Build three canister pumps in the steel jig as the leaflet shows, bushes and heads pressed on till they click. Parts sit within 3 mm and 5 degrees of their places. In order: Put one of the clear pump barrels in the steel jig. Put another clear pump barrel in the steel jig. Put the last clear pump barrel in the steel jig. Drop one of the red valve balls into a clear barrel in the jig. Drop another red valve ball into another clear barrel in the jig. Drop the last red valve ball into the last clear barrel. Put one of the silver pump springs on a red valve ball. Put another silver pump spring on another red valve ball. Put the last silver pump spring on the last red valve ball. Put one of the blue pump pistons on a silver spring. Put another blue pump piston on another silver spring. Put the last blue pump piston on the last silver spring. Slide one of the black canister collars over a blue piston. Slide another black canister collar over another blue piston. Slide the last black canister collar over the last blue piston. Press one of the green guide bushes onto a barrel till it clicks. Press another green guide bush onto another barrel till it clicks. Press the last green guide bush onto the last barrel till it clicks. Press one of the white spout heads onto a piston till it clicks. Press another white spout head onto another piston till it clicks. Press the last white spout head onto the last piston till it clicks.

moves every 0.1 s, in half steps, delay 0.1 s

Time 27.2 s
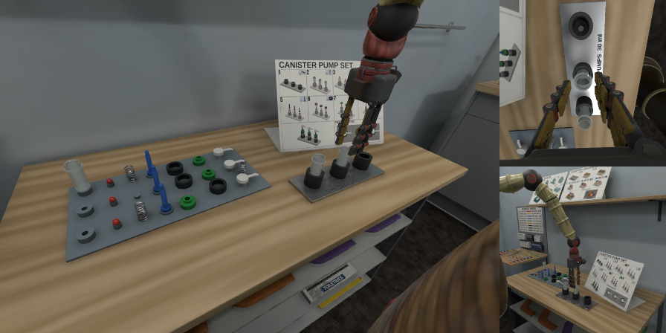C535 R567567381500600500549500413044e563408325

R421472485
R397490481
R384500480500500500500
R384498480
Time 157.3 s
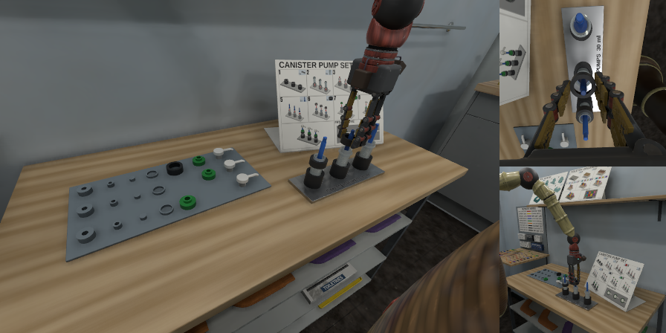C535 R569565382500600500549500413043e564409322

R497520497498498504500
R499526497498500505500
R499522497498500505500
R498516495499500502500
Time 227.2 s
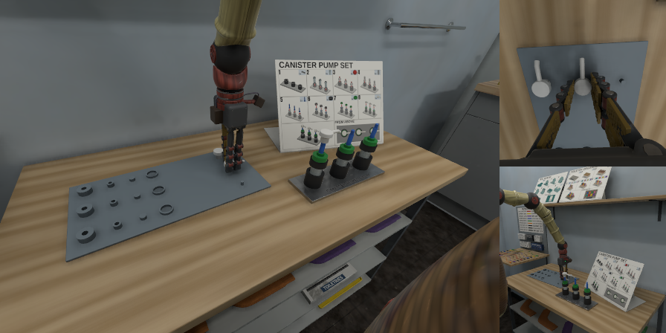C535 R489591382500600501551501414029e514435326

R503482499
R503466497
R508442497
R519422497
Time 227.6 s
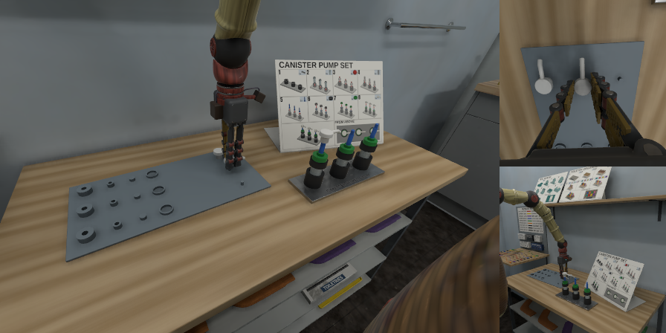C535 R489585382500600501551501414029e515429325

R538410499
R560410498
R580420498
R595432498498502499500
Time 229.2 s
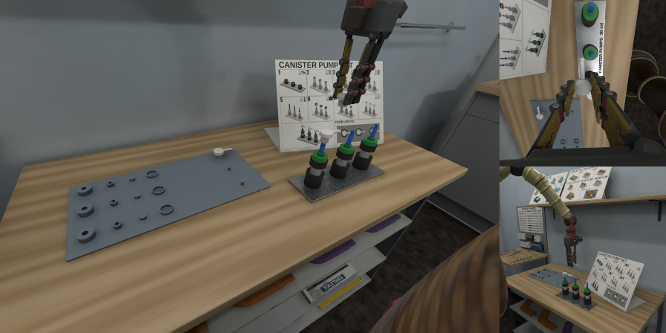C535 R560540382499600500549501413029e558393311

R519560497
R505540498
R499516497
R498502495
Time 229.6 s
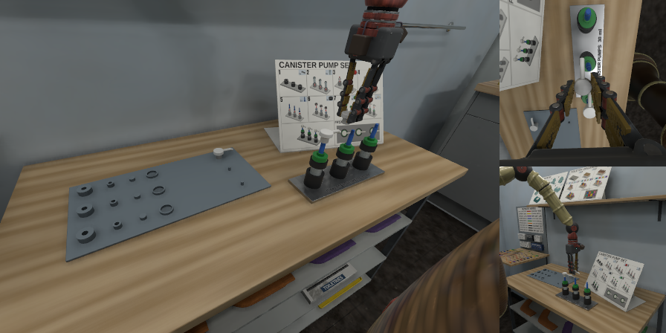C535 R562550382500600500549500413029e559398315

hold
hold
hold
hold
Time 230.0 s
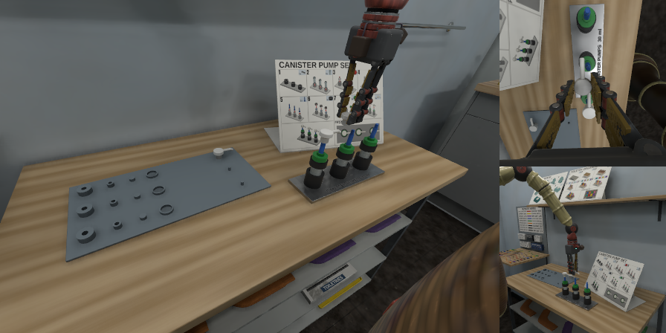C535 R562550382500600500549500413029e559398315

R496498498
R495498496
hold
hold
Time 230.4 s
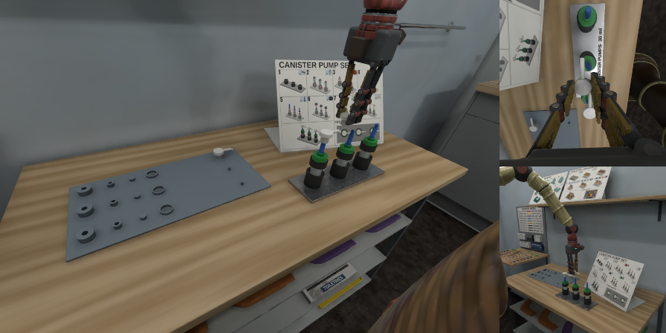C535 R562550382500600500549500413029e559399315

hold
R510498498
R522502499
R531510498
R534518497
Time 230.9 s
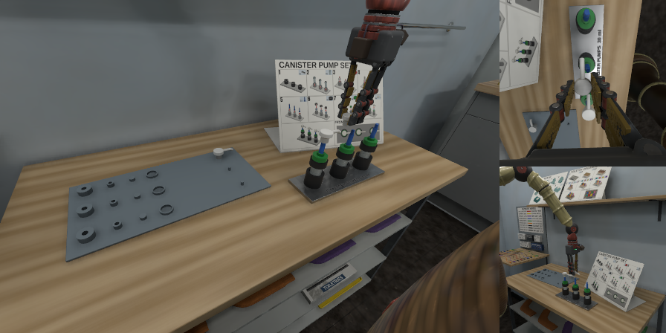C535 R566551382500600500549500413029e561400316

R523522497
R508522497
R497520497
R496524494
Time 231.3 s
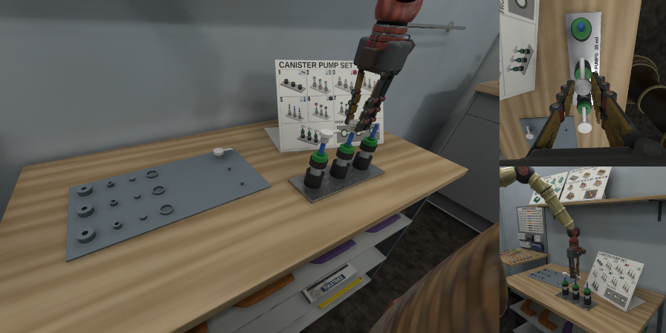C535 R569555382500600500549500413029e563402318

R498526495
R499530493
R498522495
hold
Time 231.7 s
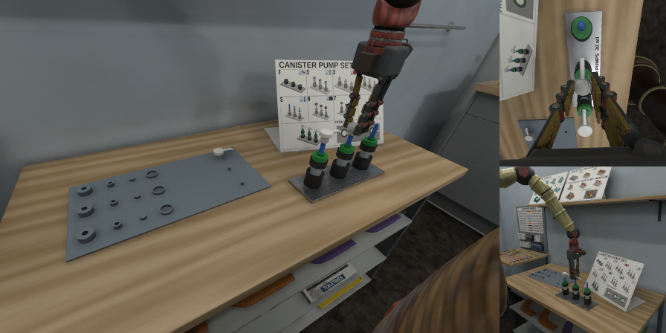C535 R569557382500600500549500413029e563404319

R499514493
R499504493
R500494496
R500482496
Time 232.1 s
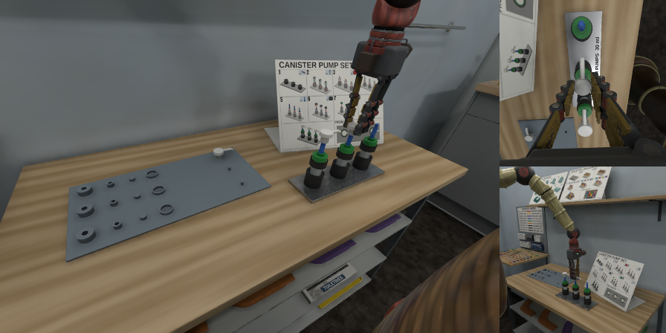C535 R569557382500600500549500413029e563403318

R498474495
R498472495
R498482495
hold
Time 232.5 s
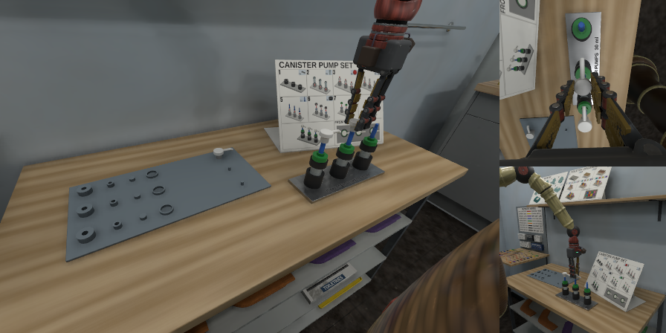C535 R569553382500600501549500413029e563400316

hold
hold
hold
hold
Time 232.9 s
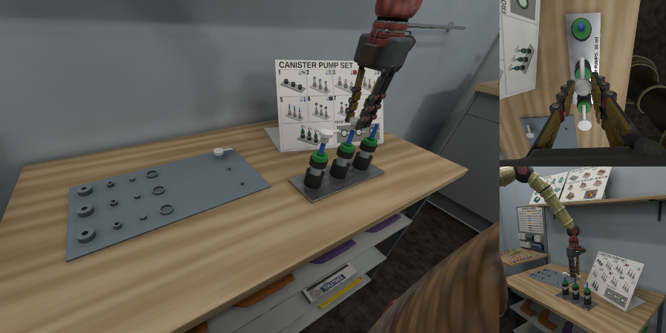C535 R569553382500600500549500413029e563401316

R500504496
R499512497
R499516497
R498514499500500500517
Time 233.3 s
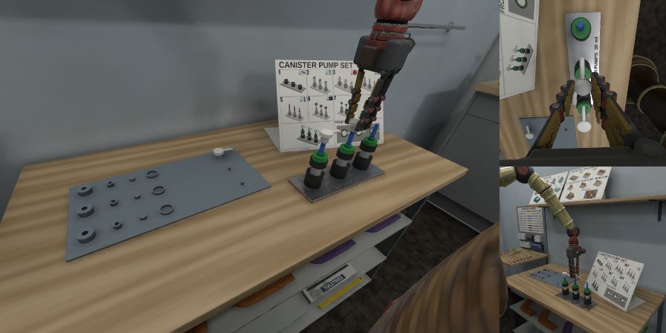C535 R569555382500600500549500413029e563402318

R499508497
hold
hold
hold
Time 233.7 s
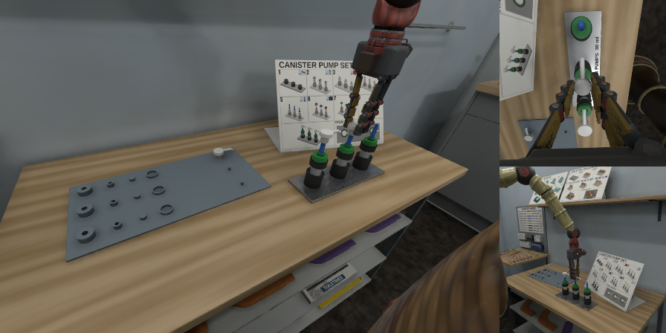C535 R569557382500600500549500413034e563403318

hold
R499494497
R499482497
R496464498
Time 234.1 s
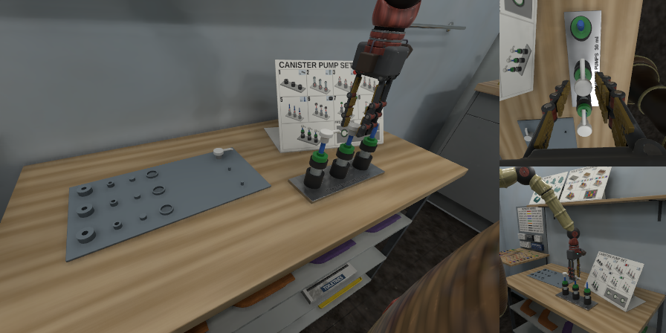C535 R569556382500600500549500413046e563403318

R487446501502498501500
R471440501
R445464506
R420498513
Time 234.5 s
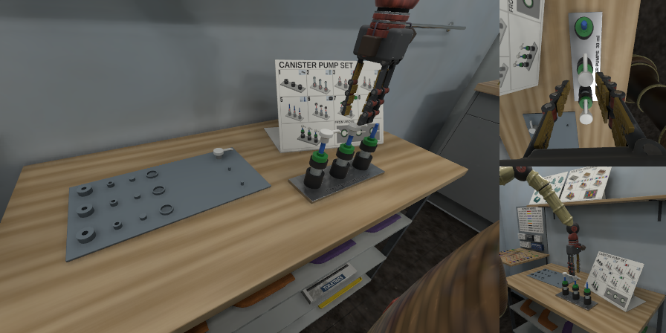C535 R563546383500600501550501413046e560396314

R402526518
R395536520
R394536519
R395536515
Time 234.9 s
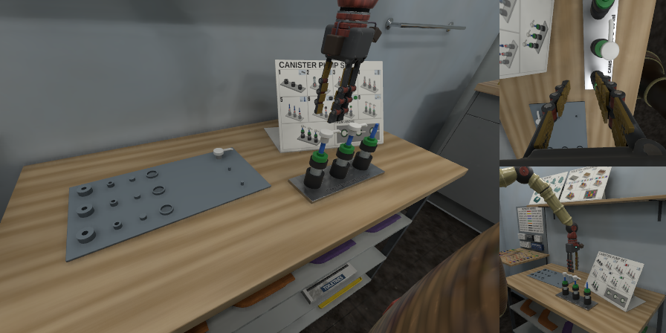C535 R544553387500600500550500413046e548403319

R396536513
R397538516
R396538518
R396538518
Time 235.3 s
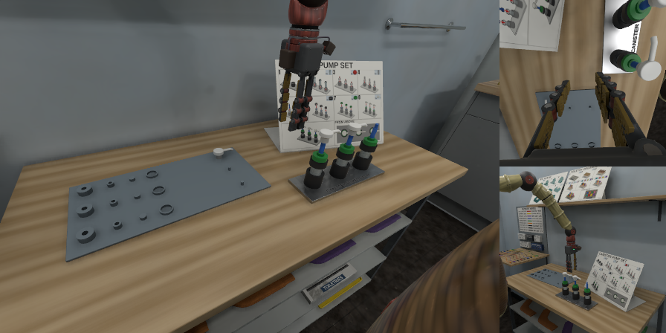C535 R520562391501600500550500413046e535412323

R396536518501498503500
R396536518
R398538519
R398538519
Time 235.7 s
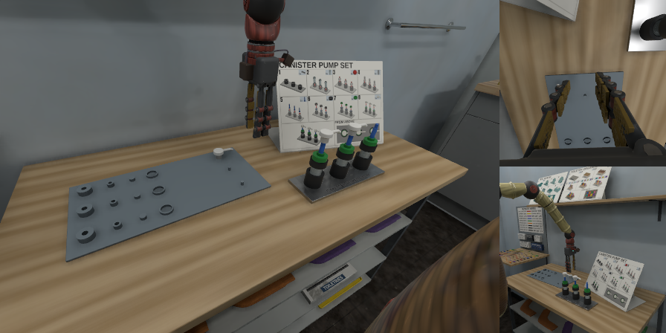C535 R500570394500600500551500414046e522424327

R405536517
R415536515
R446534509
R476528505
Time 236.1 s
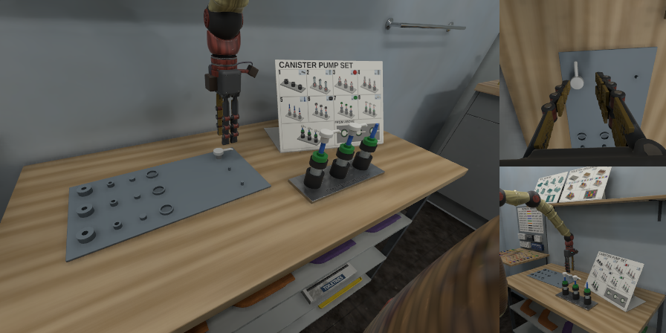C535 R479579398500600500551500414046e512436328

R497514501
R503502499
hold
hold
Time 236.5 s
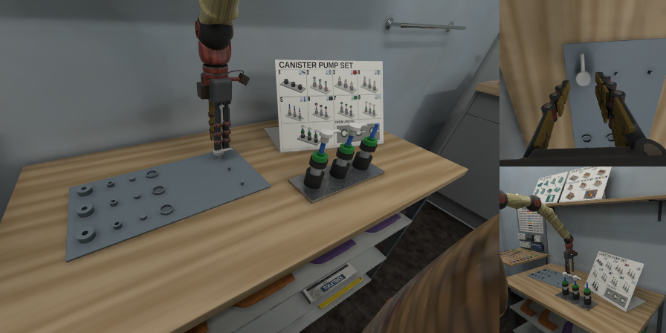C535 R479582398500600500551500414046e512438329

hold
hold
R505496498
R507496499
hold
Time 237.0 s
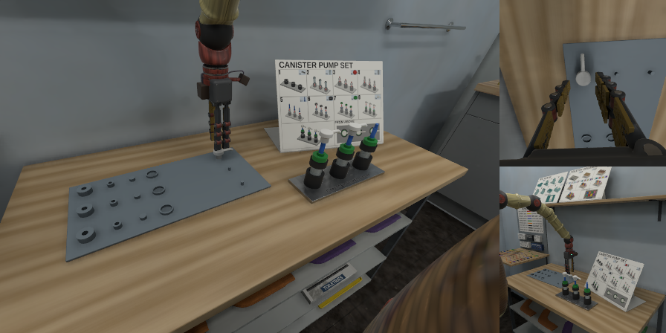C535 R479582398500600500551501414046e512438329

hold
hold
R503504497
R503514497
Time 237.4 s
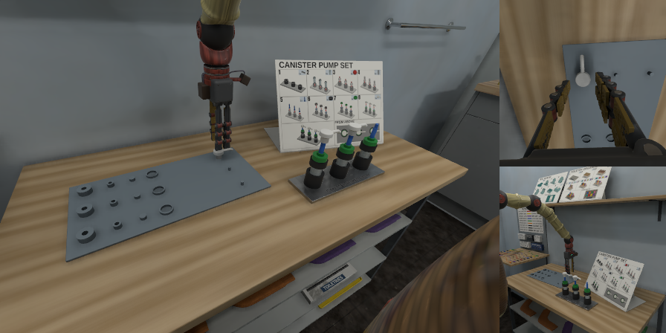C535 R479582398500600500551501414046e512438329

R503528497
R502534501
R502530501
R503520499
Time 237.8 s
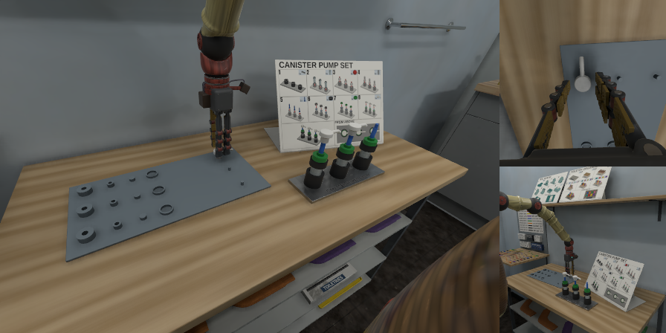C535 R479589398500600500551500414046e511444330

R501506498
hold
hold
R503496499500500500474
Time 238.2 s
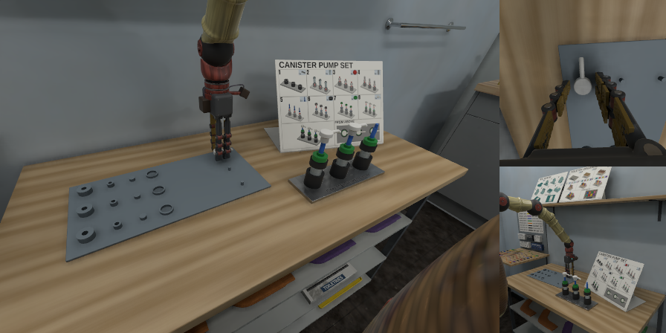C535 R479590398500600500551501414046e511445330

hold
hold
hold
hold
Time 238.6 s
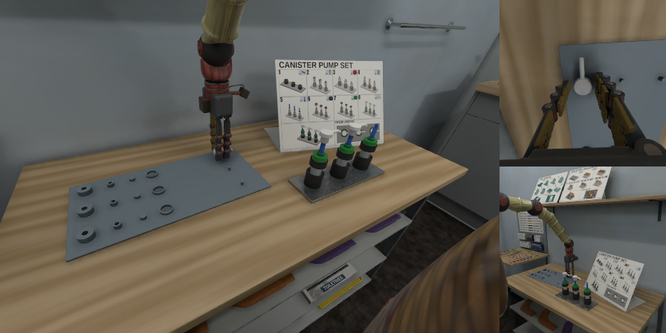C535 R479591398500600500551500414039e511445330

hold
hold
hold
hold
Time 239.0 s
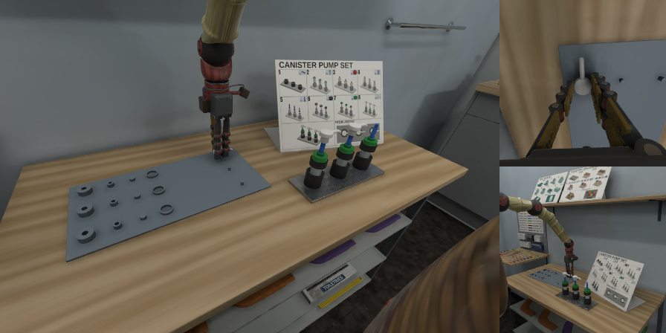C535 R479591398500600500551500414030e511445330

hold
R503494497
R503482497
R505468498
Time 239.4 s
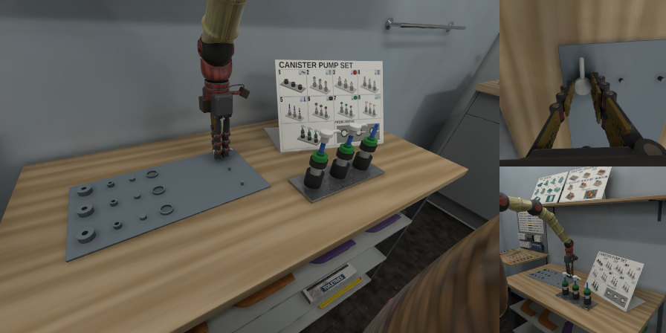C535 R479590398500600500551500414029e511444330

R523454497
R548446495
R576442496
R596444496
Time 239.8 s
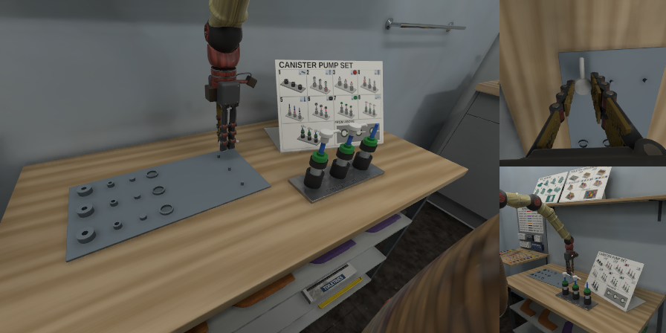C535 R490578398499600501551501414029e517434329

R604446493
R604446493
R603444495
R604446493
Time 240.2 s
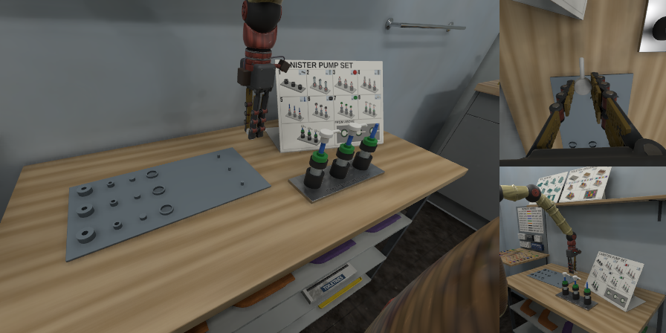C535 R509569397499600501551501414029e530421327

R604446493499502497500
R604446493
R604446493
R604446493
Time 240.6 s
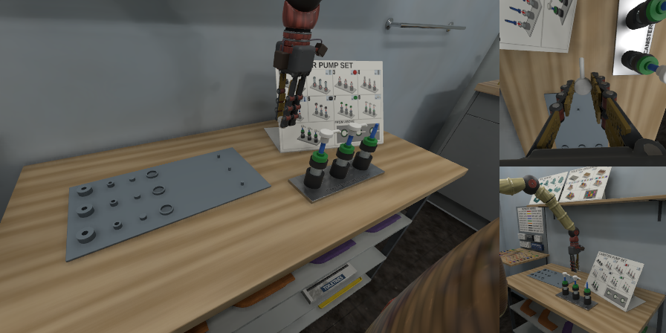C535 R531558396499600501550501413029e542411324

R602446492
R601446494
R601446494
R601446494
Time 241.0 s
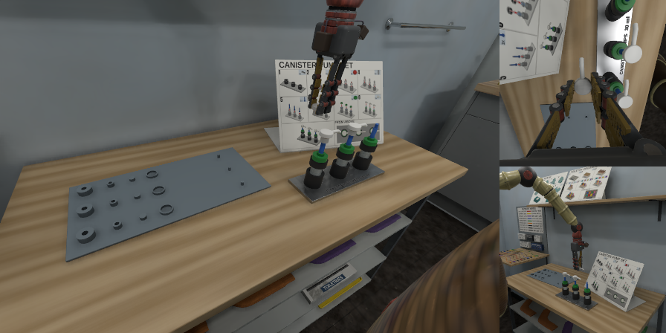C535 R552547395499600501550501413029e554403320

R602446492
R602450492
R598464495
R590490494499502497500
